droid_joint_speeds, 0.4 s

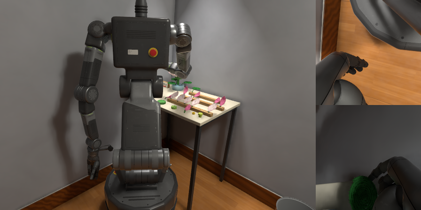R joints 41 15 -58 92 56 -66 -38, 422 56 852, 17 1 -99, 0 100 0, 48, tips 15 3 124, 15 86 125, 7 45 62, -10 43 56, -22 42 51. L joints -24 13 -30 33 -13 -13 43, -154 289 415, -67 10 -73, -74 -3 67, 96, tips 15 12 123, 21 -106 124, 4 -106 125, -13 -107 122, -28 -104 102. Torso joints 352. Base. Camera -1094 -2 1256, 93 -8 -36, -8 -100 3

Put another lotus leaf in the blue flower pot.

[-0.02, 0.00, -0.01, -0.02, -0.01, 0.02, -0.02, 0.66, 0.000, 0.000, 0.000, 0.000, 0.000, 0.000, 0.000, 0.000, 0.000, 0.000, 0.000, 0.000, 0.000, 0.000, 0.000, 0.00, 0.00, 0.00, 0.00, 0.00, 0.00, 0.00, 0.00, 0.000, 0.000, 0.000, 0.000, 0.000, 0.000, 0.000, 0.000, 0.000, 0.000, 0.000, 0.000, 0.000, 0.000, 0.000, 0.000, 0.000, 0.000, 0.000]
